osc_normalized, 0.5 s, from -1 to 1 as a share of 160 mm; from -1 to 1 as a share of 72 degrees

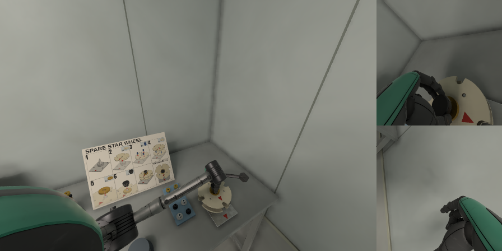R 212 -567 1133, 17 -33 -93, 98 15 13, 64, tips 15 -7 124, 15 101 125, 6 44 74, -10 41 66, -21 39 60. L 522 127 959, 1 0 -100, -96 -29 -1, 35, tips 17 -21 124, 24 -70 125, 6 -71 125, -10 -40 61, -21 -40 55. Base. Head 28 25. Camera 87 42 1488, 80 42 -43, 47 -88 -1

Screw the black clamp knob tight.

[0.000, 0.000, 0.000, 0.000, 0.000, 0.000, -0.34, 0.000, 0.000, 0.000, 0.000, 0.000, 0.000, 0.000, 0.000, 0.000, 0.000, 0.000, 0.000, 0.000, 0.000, 0.000, -0.011, -0.011, 0.000, 0.005, 0.000, -0.739, 0.59, -0.012, 0.030, 0.012, 0.003, -0.018, -0.003, -0.001, -0.007, 0.001, 0.001, -0.006, -0.009, -0.006, -0.006, -0.020, 0.000, 0.000, 0.000, 0.000, 0.000]
